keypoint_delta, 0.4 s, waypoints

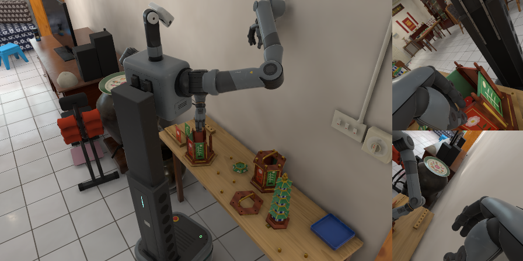R 272 595 1515, 1 100 0, -44 0 90, 38, tips 17 20 123, 26 74 125, 6 74 124, -13 40 67. L -35 1178 1611, -1 99 -12, -1 12 99, 5, tips 17 -37 124, 24 -58 125, 6 -58 124, -14 -42 56. Base. Camera 1345, -3 59 80, 100 4 0

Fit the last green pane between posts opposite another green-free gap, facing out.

R499500500498500504502500496t499501500i500500500m500499500r500500500 L509420509496502517508498487t500508500i501493500m500493500r500502509 B500500500
